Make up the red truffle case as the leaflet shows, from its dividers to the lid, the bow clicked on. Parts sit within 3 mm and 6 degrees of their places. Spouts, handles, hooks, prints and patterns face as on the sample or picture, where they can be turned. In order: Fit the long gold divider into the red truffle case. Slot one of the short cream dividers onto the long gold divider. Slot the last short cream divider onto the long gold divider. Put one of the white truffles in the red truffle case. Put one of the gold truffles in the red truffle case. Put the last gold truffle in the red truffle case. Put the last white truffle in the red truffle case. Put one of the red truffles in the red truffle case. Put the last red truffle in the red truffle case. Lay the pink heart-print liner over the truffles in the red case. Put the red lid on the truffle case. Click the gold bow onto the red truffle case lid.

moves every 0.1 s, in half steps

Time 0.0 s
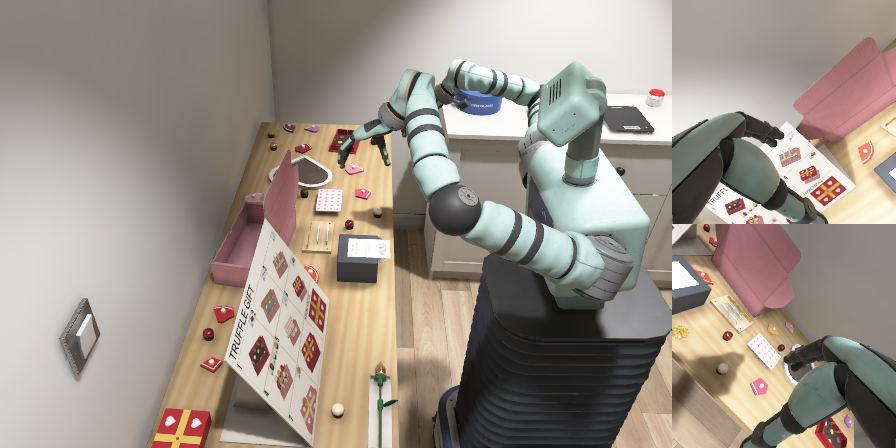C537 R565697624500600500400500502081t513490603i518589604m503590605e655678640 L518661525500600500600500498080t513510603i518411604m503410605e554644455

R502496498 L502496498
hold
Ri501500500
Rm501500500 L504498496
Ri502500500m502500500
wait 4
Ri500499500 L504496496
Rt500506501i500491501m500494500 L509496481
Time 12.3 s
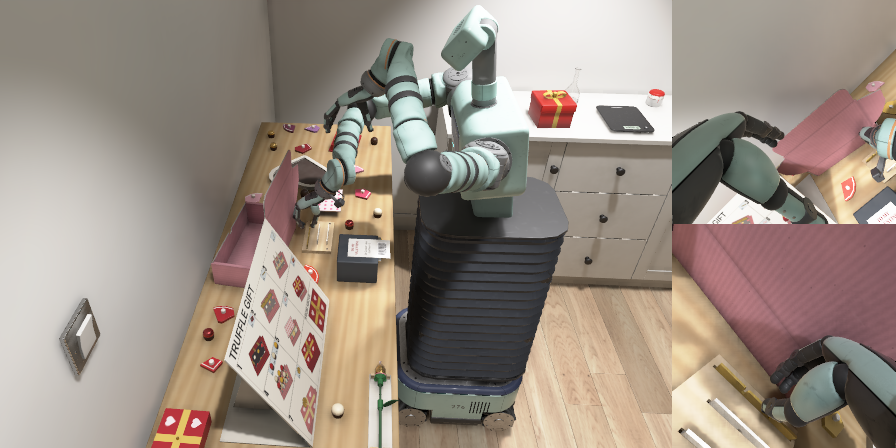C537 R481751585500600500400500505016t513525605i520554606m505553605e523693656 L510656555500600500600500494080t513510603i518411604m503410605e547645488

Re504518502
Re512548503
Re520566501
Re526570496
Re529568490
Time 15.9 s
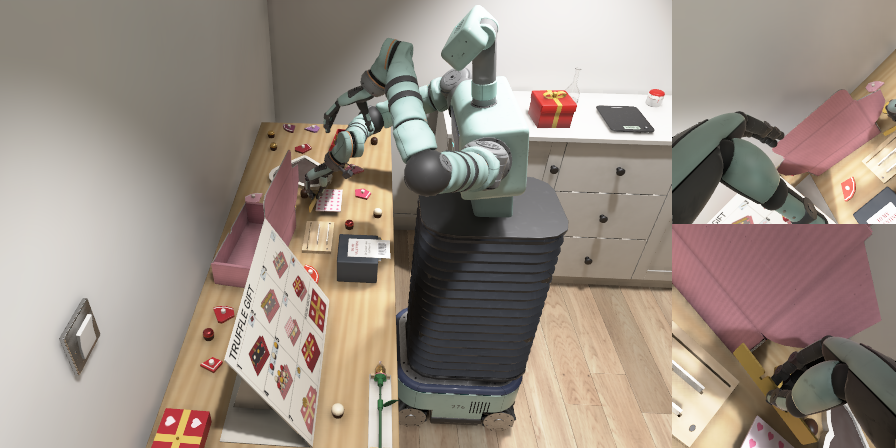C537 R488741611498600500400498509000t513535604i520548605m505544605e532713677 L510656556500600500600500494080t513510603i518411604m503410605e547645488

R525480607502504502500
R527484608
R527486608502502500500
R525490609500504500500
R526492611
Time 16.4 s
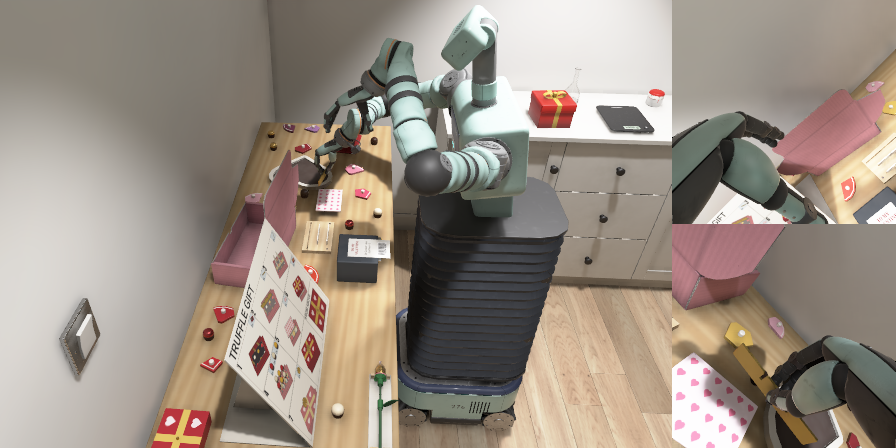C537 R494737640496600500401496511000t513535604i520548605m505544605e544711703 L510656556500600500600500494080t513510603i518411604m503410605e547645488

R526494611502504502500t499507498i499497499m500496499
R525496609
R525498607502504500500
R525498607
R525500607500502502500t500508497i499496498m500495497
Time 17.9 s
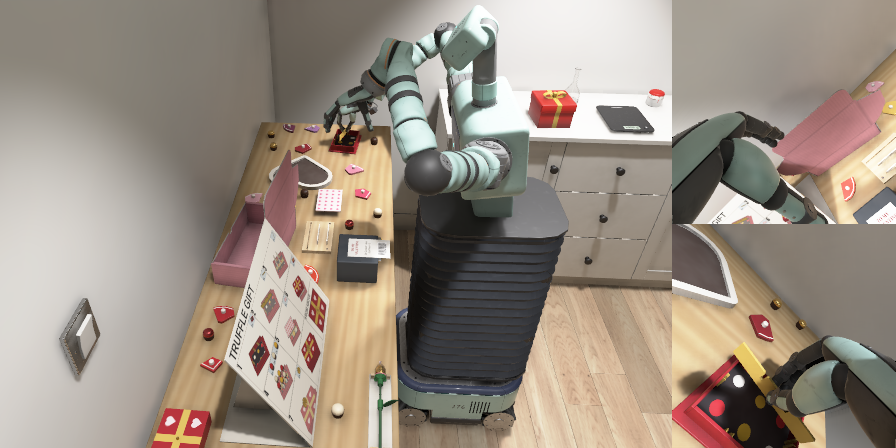C537 R512748725491600501402491519000t513534604i519547604m506544605e598664735 L510656556500600500600500494080t513510603i518411604m503410605e547645488

R506528530
R503516510500502500500
hold
R502496498
hold
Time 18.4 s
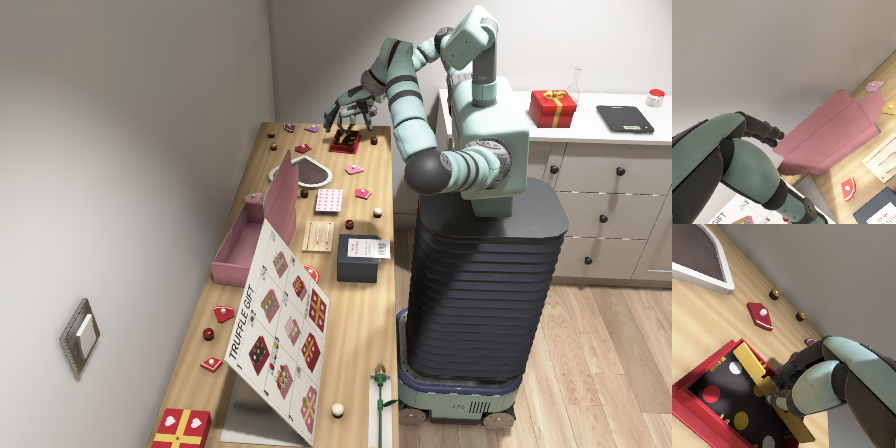C537 R512751728492600501402491520000t513534604i519547604m506544605e599668736 L510656556500600500600500494080t513510603i518411604m503410605e547645488

hold
R502496498502496500500
R502496498502492500500t499507498m499496499
R502496498502492500500
R502496498502492500500
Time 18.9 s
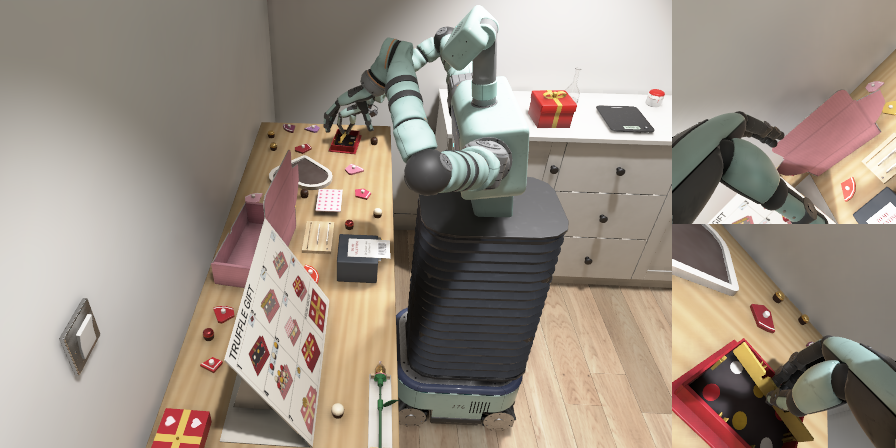C537 R512751728492600502401491514000t513534605i519547604m505544606e598668736 L510656556500600500600500494080t513510603i518411604m503410605e547645488

R502496496504492498500
R502496496504492498500
R502498498502492500500
R502498498502492500500
R502496498502492500500
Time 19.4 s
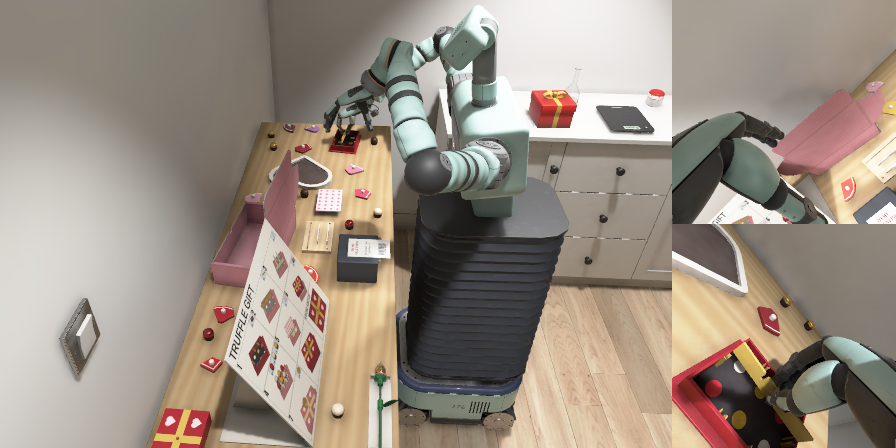C537 R511752727493600504400492506000t513534605i519547604m505544606e598668735 L510656556500600500600500494080t513510603i518411604m503410605e547645488

R502496498502492500500
hold
hold
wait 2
R504496498
R504496496
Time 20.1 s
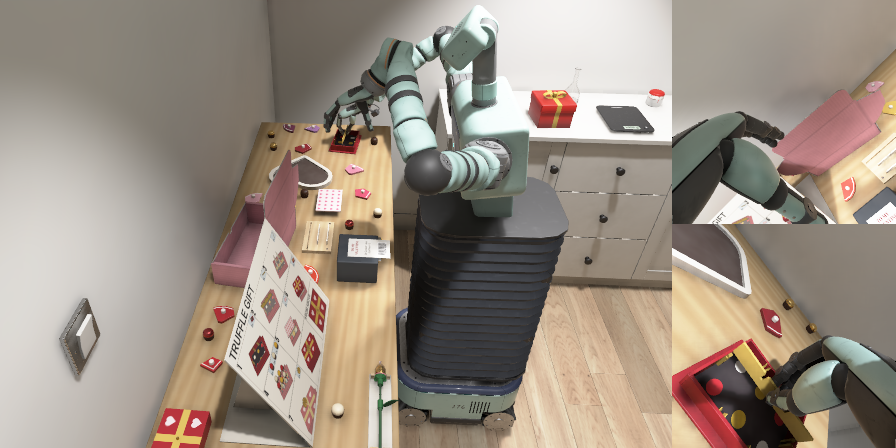C537 R511751727493600505400492503000t513534605i519547604m505544606e597667735 L510656556500600500600500494080t513510603i518411604m503410605e547645488

R504496496
Ri500497499m499495497
hold
hold
R504498500504500500500
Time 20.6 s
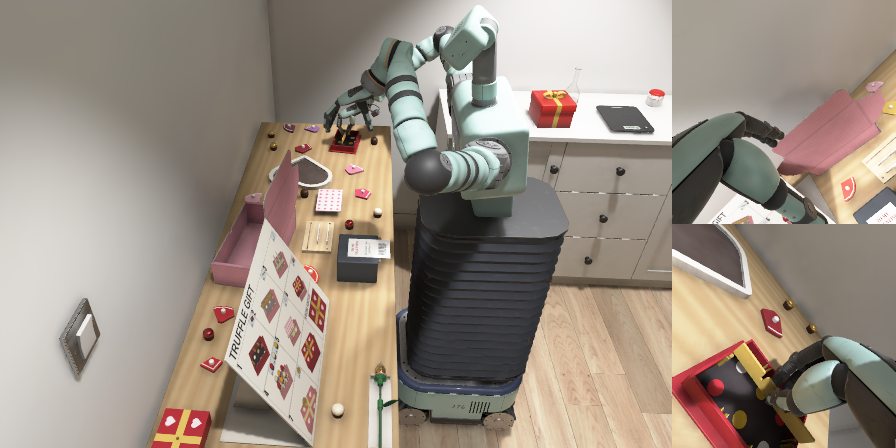C537 R511751727493600505400492503000t513534605i519547604m505544605e597667735 L510656556500600500600500494080t513510603i518411604m503410605e547645488

R504500500506502500500
R502504498506502500500
R502506498
R502506498502500502500
R502508500
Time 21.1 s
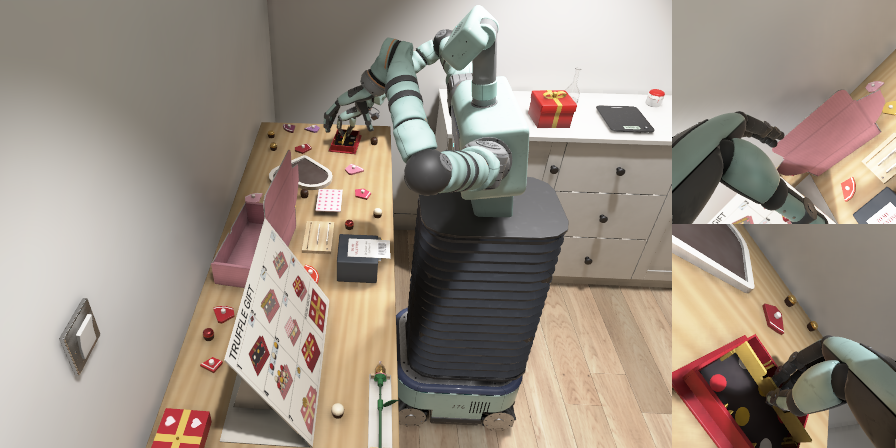C537 R511754727493599509400492504000t513534605i519547604m505544605e598670736 L510656556500600500600500494080t513510603i518411604m503410605e547645488

R504508500
R504508498
R502508498
R502508500
R502508500
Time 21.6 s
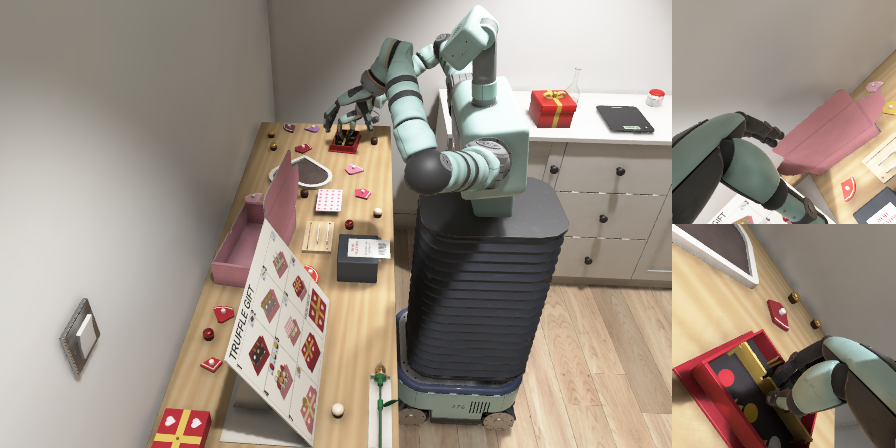C537 R512757727492599509400492504000t513534605i519547604m505544605e598674736 L510656556500600500600500494080t513510603i518411604m503410605e547645488

R502508498
R502506498
R502504498
hold
Rt499508497m500496498
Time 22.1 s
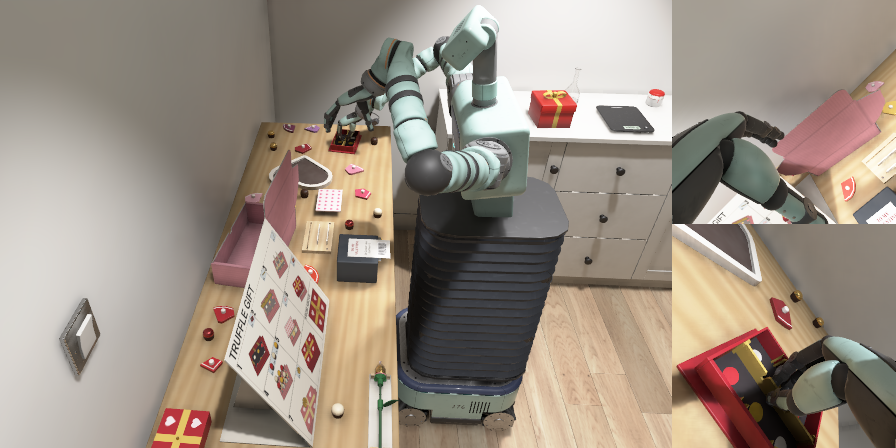C537 R512759727492599509400492504000t512534605i519547604m505544605e599677737 L510656556500600500600500494080t513510603i518411604m503410605e547645488

hold
Rt499507498m500497499
Rt500503499i500498499m500498499
Rt500499500i500501500m499500500
Rm500501500
